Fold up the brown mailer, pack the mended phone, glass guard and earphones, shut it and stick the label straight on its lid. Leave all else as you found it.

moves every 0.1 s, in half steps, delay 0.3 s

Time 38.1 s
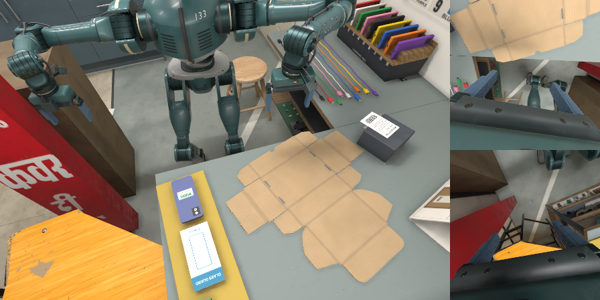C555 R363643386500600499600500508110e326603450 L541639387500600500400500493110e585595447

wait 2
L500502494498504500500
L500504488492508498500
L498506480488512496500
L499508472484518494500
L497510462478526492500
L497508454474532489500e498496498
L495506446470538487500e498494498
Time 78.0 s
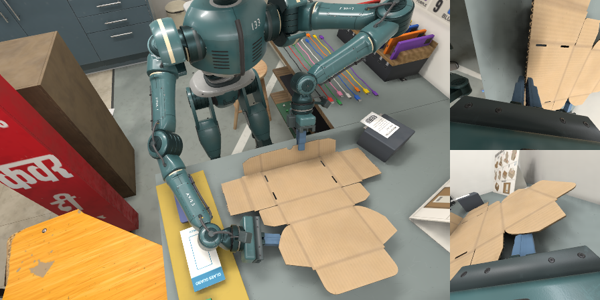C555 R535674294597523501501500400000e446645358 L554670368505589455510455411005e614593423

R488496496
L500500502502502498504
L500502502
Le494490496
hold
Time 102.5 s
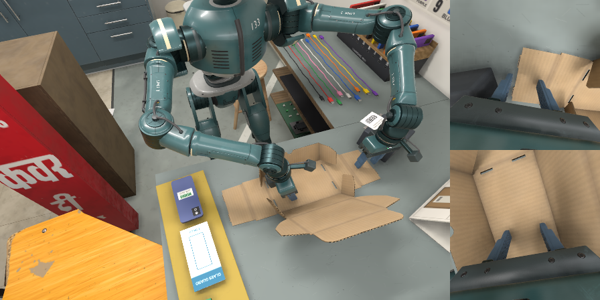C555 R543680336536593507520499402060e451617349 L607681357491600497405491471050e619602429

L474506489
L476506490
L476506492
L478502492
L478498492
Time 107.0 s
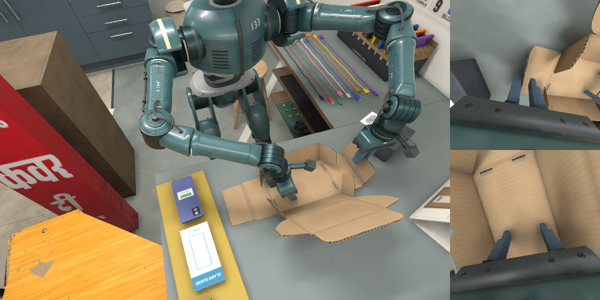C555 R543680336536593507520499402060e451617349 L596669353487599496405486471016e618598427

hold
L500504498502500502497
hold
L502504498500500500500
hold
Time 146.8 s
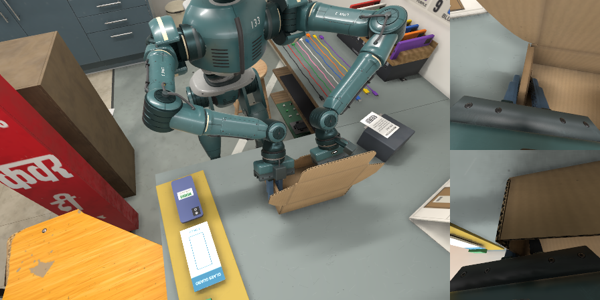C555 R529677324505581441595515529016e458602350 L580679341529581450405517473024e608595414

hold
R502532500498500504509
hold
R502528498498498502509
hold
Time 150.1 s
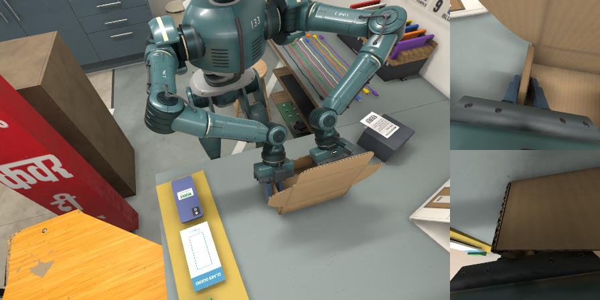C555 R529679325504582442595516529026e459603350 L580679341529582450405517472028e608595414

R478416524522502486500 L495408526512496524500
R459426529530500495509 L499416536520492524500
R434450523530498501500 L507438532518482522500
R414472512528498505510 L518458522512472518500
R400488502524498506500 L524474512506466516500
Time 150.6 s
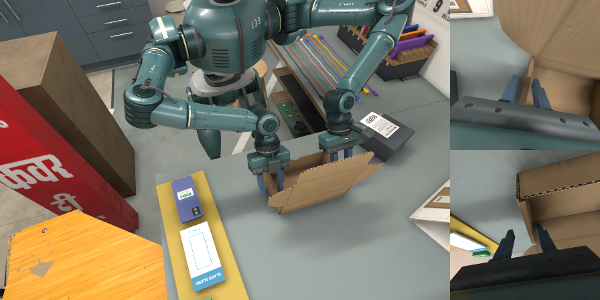C555 R524663329511589456596502528054e445594350 L580661345515589456405501470030e614586425

R396496496522496506511 L526482509502464514500
R394498494520496506500 L526486507500464512500
R396498494520496506511 L526486507500464512500e504492512
R394498496520496506500 L526486507500464512500e502490510
R396498496520496506510 L526484507502464512500
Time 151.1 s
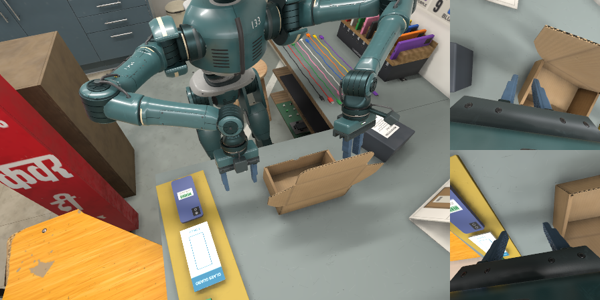C555 R498658329508597476595500531074e420594354 L586653349513593465419490443030e617584430

R394496494518496508500 L526486507502464512500
R398500494518496508508e443506535 L524484504500464512503
R408516496518498506500e453508531 L524484504500464512500
R424538497514498506500 L522482504500464512500
R454556497508498504500 L520480502500464514500
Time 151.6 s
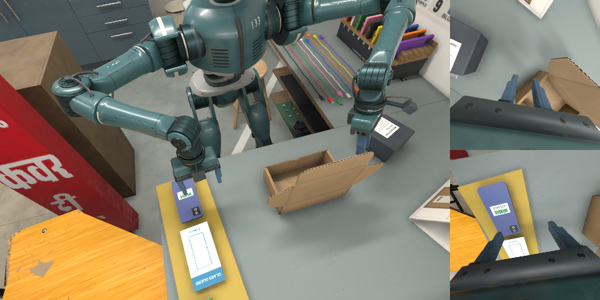C555 R470657328503600493594500535101e400596364 L593649350513594470444482419030e618583433

R484560500 L520478500500464514500
R498540500 L518478500500464512500
L516478500502466512500
L514474500502466512500
L514474500500464512500
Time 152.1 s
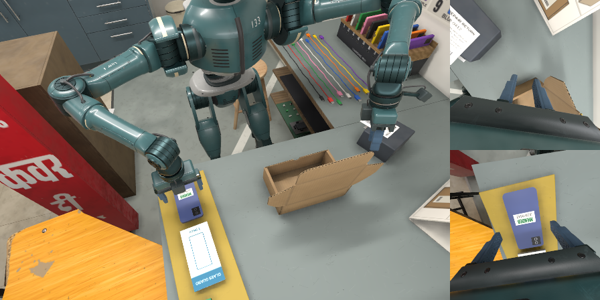C555 R459669328500600500593500536100e396601367 L598643351511596474476477406033e618582435

R502500500 L514474498500464512500
L516474498500464512500
L514476498500464512500e494486500
L512478500500466512500
L508484500500480508500
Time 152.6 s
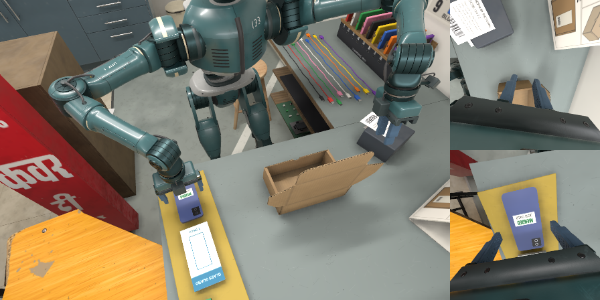C555 R460669327500600500593500536100e396601366 L602636351508597478510477403033e618580435

hold
hold
hold
hold
hold
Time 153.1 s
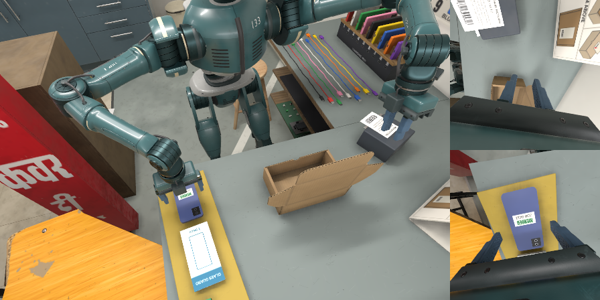C555 R460669327500600500593500536100e396601366 L604633351506598479527478406033e617579435

R500498502 L498500500
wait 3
R500522500500502500500
R498542500500504500500
R498544502
R500534502500502500500
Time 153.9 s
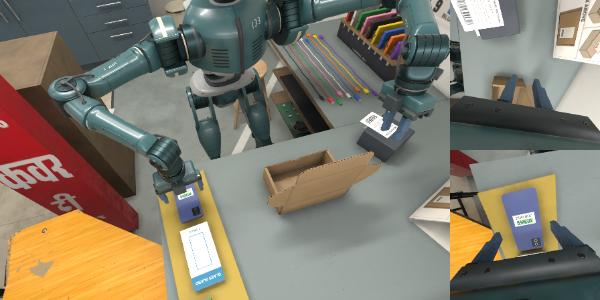C555 R460669328500600500593500536100e396601366 L603633351506598479527478406033e617579435

R500518500500502500500
hold
R500500500
R500500500500500500496
hold
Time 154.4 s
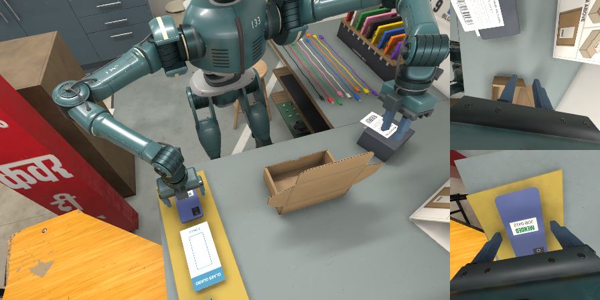C555 R459678328500600500594500534100e397604366 L603633351506598479527478406033e617579435

R500500500500500500496
hold
R500500502500500500496
hold
R500500500500500500496
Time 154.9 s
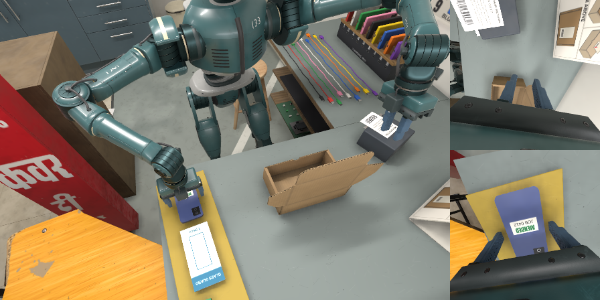C555 R459678328500600500594500534094e397604366 L603633351506598479527478406033e617579435

hold
R500500500500500500496
R500500500
R500500500500500500496
hold
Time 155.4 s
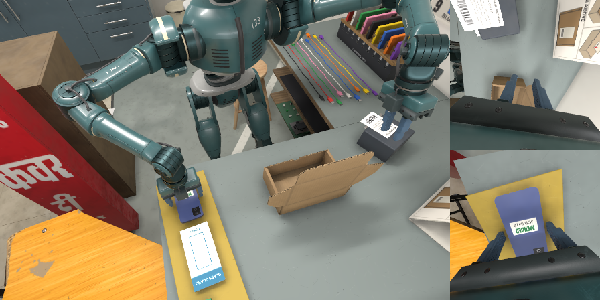C555 R459678328500600500594500534082e397604366 L603633351506598479527478406033e617579435

R500500500500500500496
hold
R500500500500500500496
hold
R500500500500500500496
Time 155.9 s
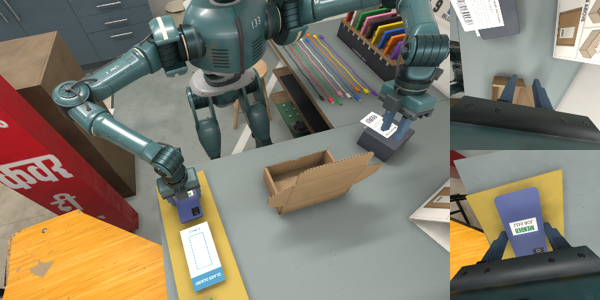C555 R459678328500600500594500534074e397604366 L603633351506598479527478406033e617579435

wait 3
R510460500500504500500
R524424502500510500500e506470498
R548426507500522500500e526464485
R566452509500532500500
R574470507500538500500
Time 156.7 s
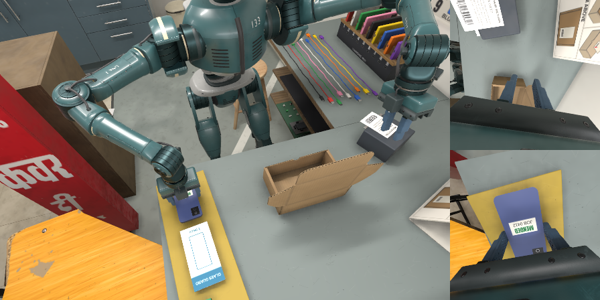C555 R461672328500600500595500532072e397601365 L603633351506598479527478406033e617579435

R574478509500538500500 L500502500
R574480509500538500500
R574482511500540500500
R574482509500540500500
R574480509500540500500
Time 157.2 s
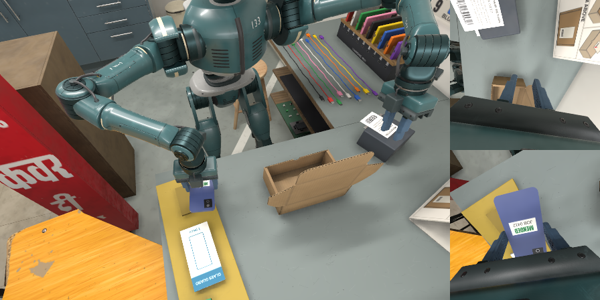C555 R478662330500600500600500501072e411596358 L603633351506598479527478406033e617579435

R572480509500538500500
R572480509498538500500e562480487
R574482509498540500500e566480489
R574486509500540500500e568486491
R576490509500538498500e568494493
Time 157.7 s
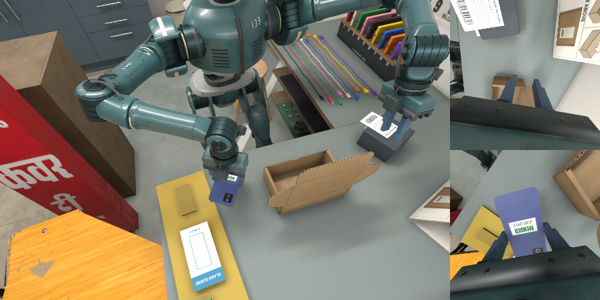C555 R498657333499600500594501465072e428592352 L603633351506598479527478406033e617579435

R576494509500538498500e570494497
R574498509500538500500
R576502509500540500500
R576504509498540500500
R574502509498538500500
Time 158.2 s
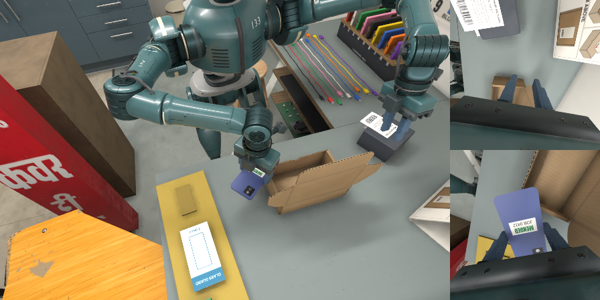C555 R518654336500600501575501434072e447590351 L603633351506598479527478406033e617579435

R576502511500538498500
R576502509500540498500
R572502507498538500500
R564502509498532500500
R540500507500520500500
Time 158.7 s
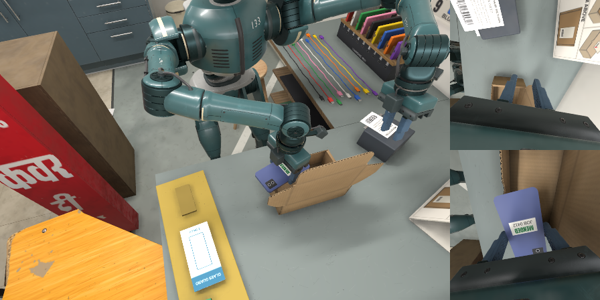C555 R538655338500600501546501411072e467591354 L603633351506598479527478406033e617579435

hold
R500498498
hold
R502506500
R512538496
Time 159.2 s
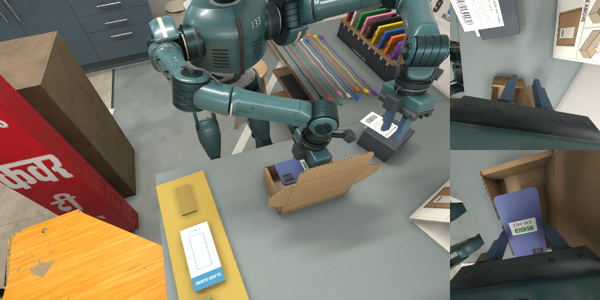C555 R549656340500600500528500404072e476593357 L603633351506598479527478406033e617579435

R522574494
R518594494
R508592496
R500574498
R500552498498500500510
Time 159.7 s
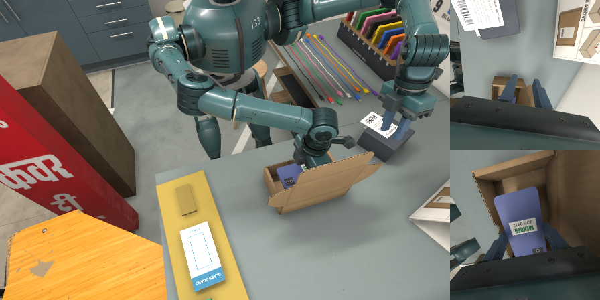C555 R552666339500600501528501404072e481601358 L603633351506598479527478406033e617579435

R500528498
R500510500
hold
hold
hold
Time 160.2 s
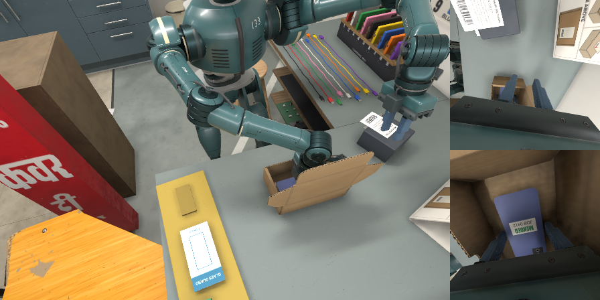C555 R553681338500600500528500404082e482608358 L603633351506598479527478406033e617579435

R500460500
R496420502
R484400506e470434491
R466408509502498500503e454434487
R440430505502488500500
R418456498500476500505
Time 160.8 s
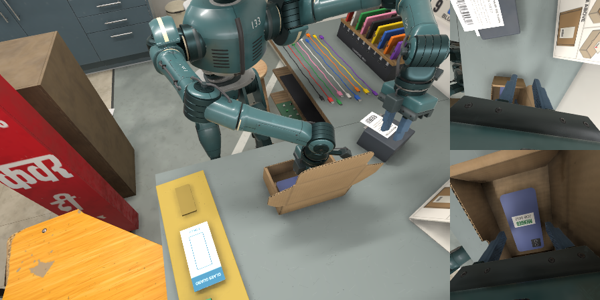C555 R551668339500600500528500404082e479599357 L603633351506598479527478406033e617579435

R410478492500468500500
R412488488502464500500
R414494486502462500500
R414494486502462500505
R414494486500462502500
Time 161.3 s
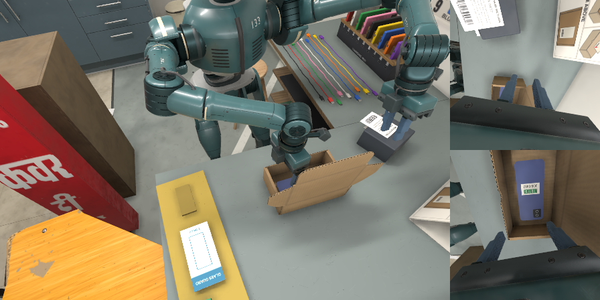C555 R531656338500600500548499412087e457590352 L603633351506598479527478406033e617579435

R418496480500462502500
R427500467500462500500
R437502453502464500504e450504505
R445504441502464502500
R449506433500462502503
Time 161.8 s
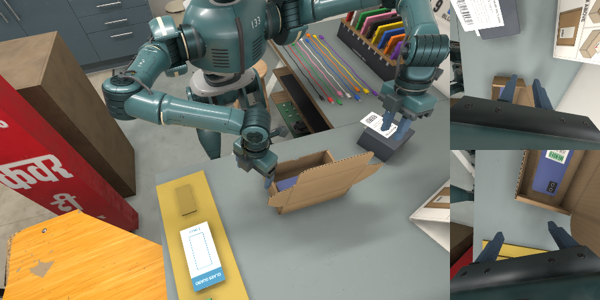C555 R509655333501600500576499435092e436591351 L603633351506598479527478406033e617579435

R449508431500462500500
R449508429500462500500
R449508429500462500500
R451508431498462500505
R449508431498462500500
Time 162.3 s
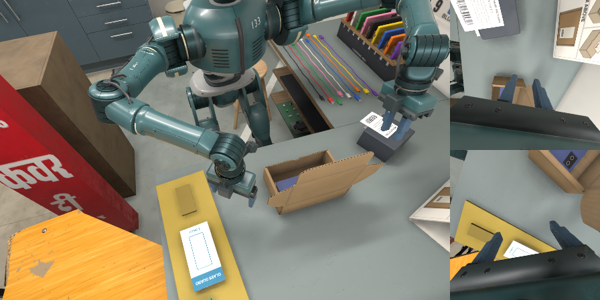C555 R495656315500600501594500465099e430594352 L603633351506598479527478406033e617579435

R449506431500462500500
R449508431500462500500
R453510431498462500504
R457518439498462500500
R465530451498462500500
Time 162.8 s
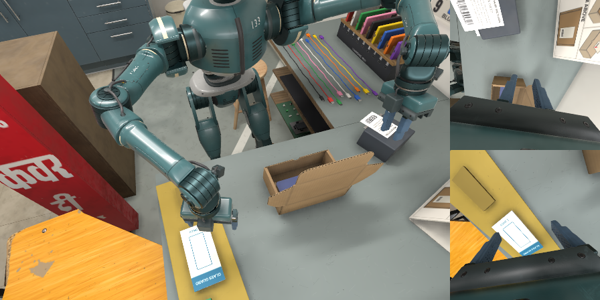C555 R482658297500600501600500499104e430598351 L603633351506598479527478406033e617579435

R481546472500464500500
R492554488500470500500
R500538498498482500500
R500514500
hold
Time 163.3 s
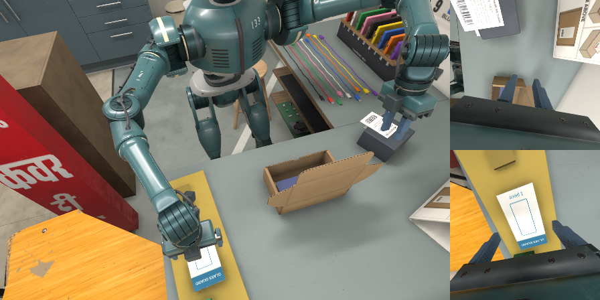C555 R474668286500600501595500531108e435605350 L603633351506598479527478406033e617579435

hold
R500520500
R500540498
R500546498
R500534498
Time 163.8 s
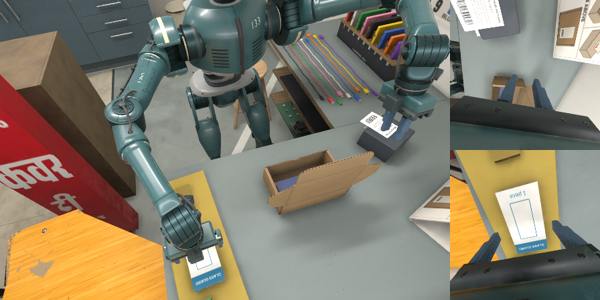C555 R474671286500600500594500533108e434607350 L603633351506598479527478406033e617579435

R500518500
R500504500500498500500
hold
R500500500500500500497
hold
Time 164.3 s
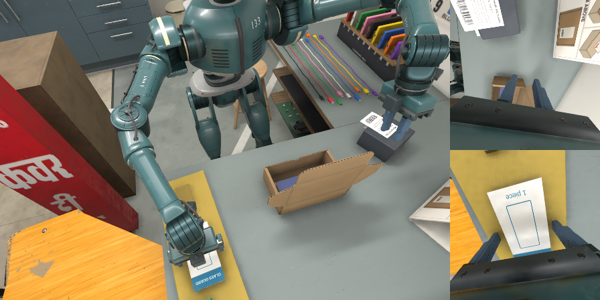C555 R474678286500600500594500534108e435610349 L603633351506598479527478406033e617579435

R500500500500500500497
hold
R500500500500500500497
hold
R500500500500500500497
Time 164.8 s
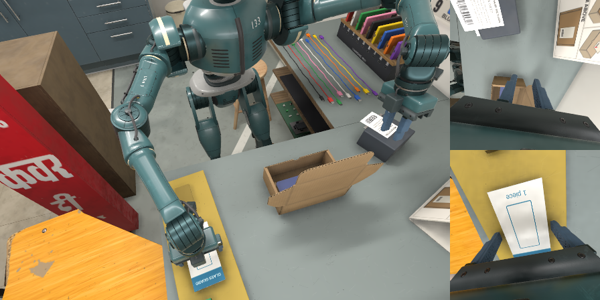C555 R474678286500600500594500534102e436610349 L603633351506598479527478406033e617579435

hold
R500500500500500500497
hold
R500500500500500500497
hold
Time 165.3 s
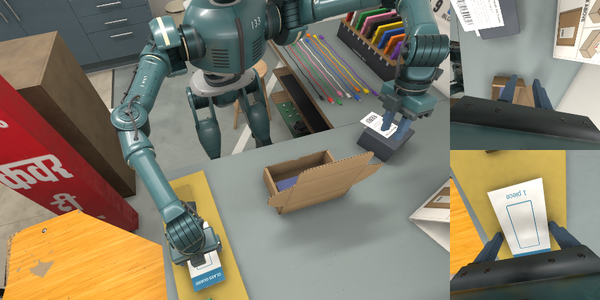C555 R474678286500600500594500534093e436610349 L603633351506598479527478406033e617579435

R500500500500500500497
hold
R500500500500500500497
hold
R500500500500500500497
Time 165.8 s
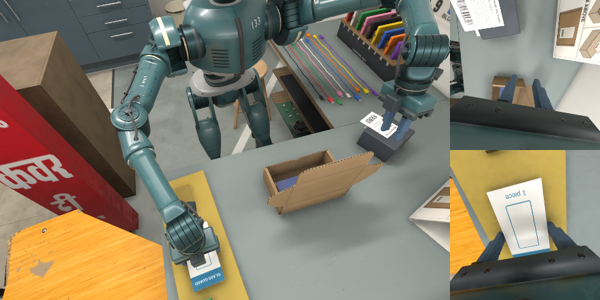C555 R474678286500600500594500534087e436610349 L603633351506598479527478406033e617579435

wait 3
R508460508500504500500
R518424518500510500500e486450502
R531426537500522500500e480452504
R543456559500532500500e474468505
R547474567500538500500e478472506
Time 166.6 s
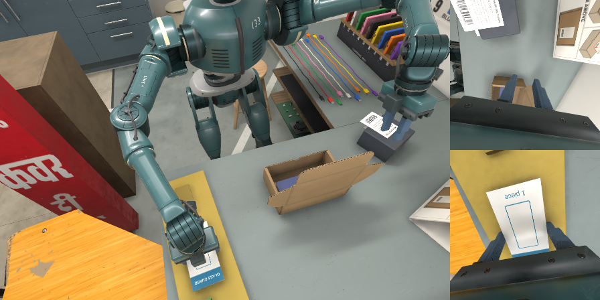C555 R475673287500600500595500532083e434605350 L603633351506598479527478406033e617579435

R547480569502540500500
R549480569502540500500
R549482569502540500500
R547482567500540500500
R549482567500540500500
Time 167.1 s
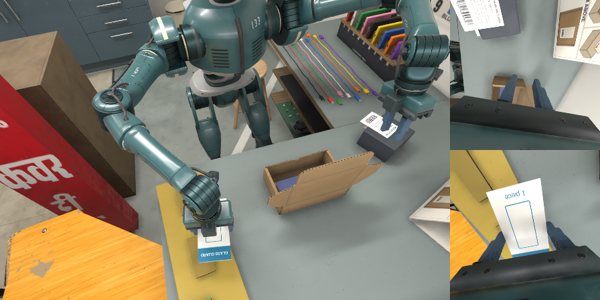C555 R487663303500600500600500501083e429598351 L603633351506598479527478406033e617579435

R549482569502540500500
R549480569502540500500
R549482567500540500500
R549484563500540500500
R557486553500540500500
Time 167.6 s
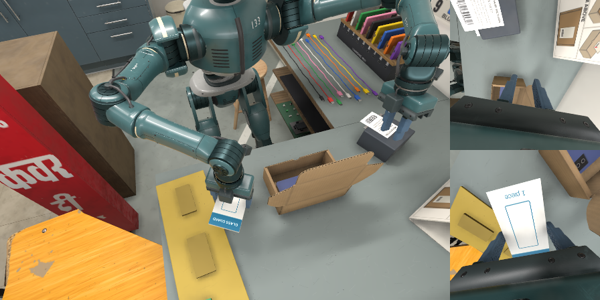C555 R499658321500600500594500465083e432593351 L603633351506598479527478406033e617579435

R565490543502540500500e554482499
R573496529502540500500
R580502518500540500500
R584504512500540498500
R584504510500538498500
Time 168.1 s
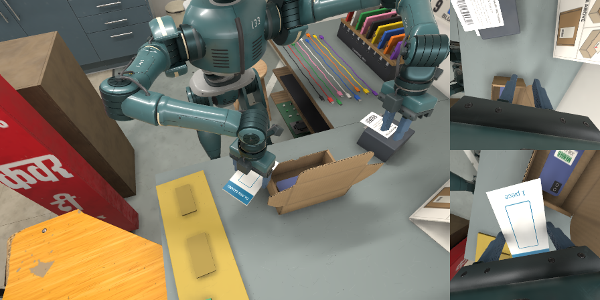C555 R515654335499600500575501434083e444589351 L603633351506598479527478406033e617579435

R584504510500538500500
R584504510500538500500
R580502510498538500500
R570502509498532500500
R542502507498518500500
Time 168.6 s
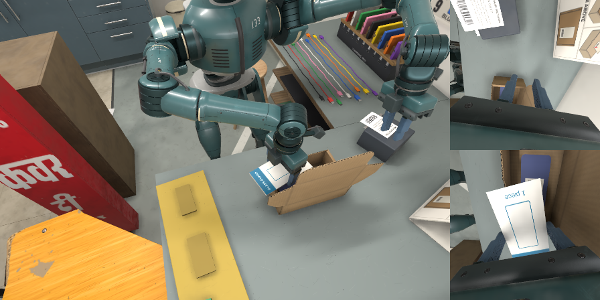C555 R537655338500600501546501411083e466591354 L603633351506598479527478406033e617579435

R514500502500506498500
hold
R498500498
hold
hold
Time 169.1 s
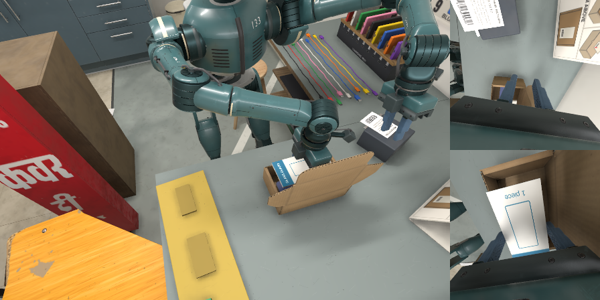C555 R549656340500600500528500404083e476593357 L603633351506598479527478406033e617579435

R512536496
R524574492
R520594494
R508588494498502500500
R502570496
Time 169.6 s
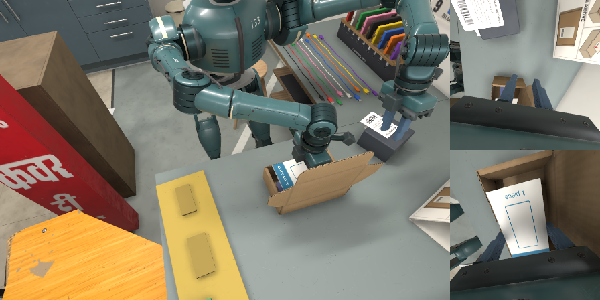C555 R551663339500600501528501404083e479597357 L603633351506598479527478406033e617579435

R500548498500500500507
R500524498
hold
R500502500
hold
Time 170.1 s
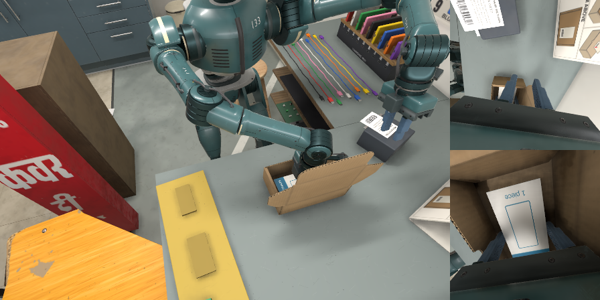C555 R553679338500600501528501404090e482607358 L603633351506598479527478406033e617579435

R500500500
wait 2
R500458502
R494416504e488442496
R476400506e464430489
R452412507498496502500
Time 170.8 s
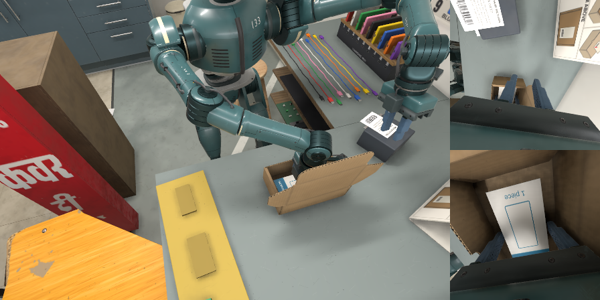C555 R553679338500600500528501404090e482605358 L603633351506598479527478406033e617579435

R424438501494486504500
R404464492490476506500
R394482484488468508500
R394490482488464508503
R394492480486464510500
